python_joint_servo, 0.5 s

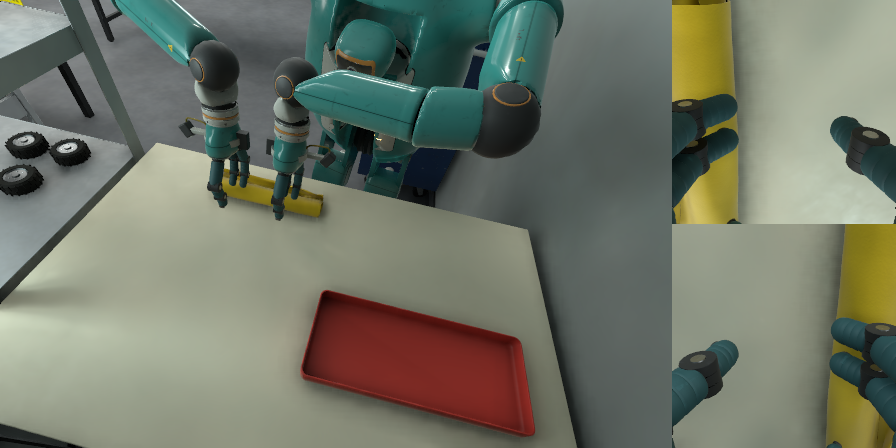R joints 77 59 -79 117 72 -71 -117, 418 -154 68, 16 7 -99, -96 -22 -17, 56, tips 0 -37 146, 12 36 147, -12 36 147. L joints 84 24 -79 101 -112 85 108, 392 -43 68, 19 1 -98, 96 22 18, 56, tips 0 37 145, 12 -36 146, -12 -36 147. Torso joints 487. Base. Camera 779 182 552, -61 -18 -77, -40 91 11
right.servo_j([1.336, 1.037, -1.382, 2.036, 1.256, -1.247, -2.035])
right.gripper.move(0.056)
right.move_thumb(0.000, -0.037, 0.146)
right.move_index(0.012, 0.036, 0.147)
right.move_middle(-0.012, 0.036, 0.147)
left.servo_j([1.474, 0.412, -1.387, 1.759, -1.960, 1.487, 1.889])
left.gripper.move(0.056)
left.move_thumb(0.000, 0.037, 0.145)
left.move_index(0.012, -0.036, 0.146)
left.move_middle(-0.012, -0.036, 0.147)
torso.move(0.487)
base.move(0.000, 0.000, 0.000)

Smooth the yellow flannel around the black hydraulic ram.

right.servo_j([1.316, 1.052, -1.389, 2.065, 1.231, -1.238, -2.019])
right.gripper.move(0.063)
right.move_thumb(0.000, -0.041, 0.146)
right.move_index(0.012, 0.040, 0.147)
right.move_middle(-0.012, 0.040, 0.147)
left.servo_j([1.462, 0.412, -1.397, 1.781, -1.977, 1.486, 1.912])
left.gripper.move(0.063)
left.move_thumb(0.000, 0.041, 0.145)
left.move_index(0.012, -0.040, 0.146)
left.move_middle(-0.012, -0.040, 0.147)
